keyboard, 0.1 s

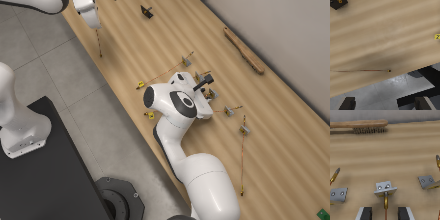R 83 909 457, 69 64 33, 42 0 -91, 34. L -325 743 730, 9 100 -1, 25 -3 -97, 80. Camera 954, -7 91 40, 100 8 0

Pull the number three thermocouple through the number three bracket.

R> a8 f4 s4 k2 j4
